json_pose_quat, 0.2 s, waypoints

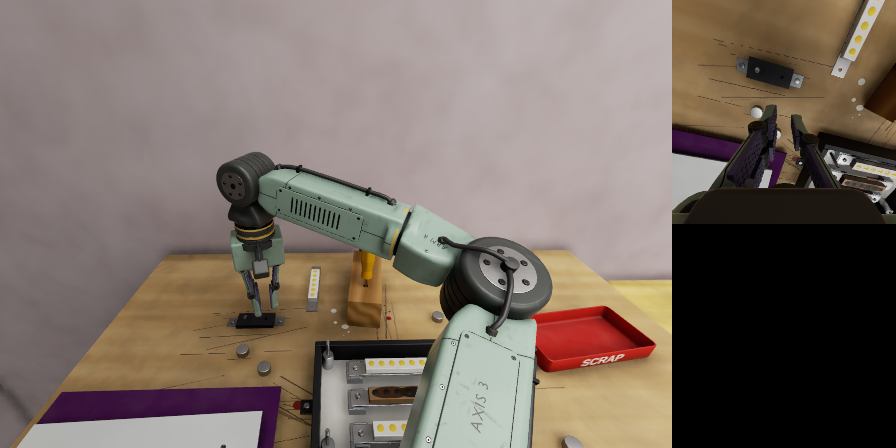R 696 127 105, 1 1 -100, 27 -96 0, 18. Base. Camera 247 -2 514, 88 -1 -48, -1 -100 0
{"arm": {"position": [0.696, 0.127, 0.105], "rotation": [0.003, -0.991, -0.135, -0.004], "gripper": 0.018}, "base": [0.000, 0.000, 0.000]}

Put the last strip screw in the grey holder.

{"arm": {"position": [0.660, 0.086, 0.105], "rotation": [-0.001, -0.967, -0.255, 0.001]}}
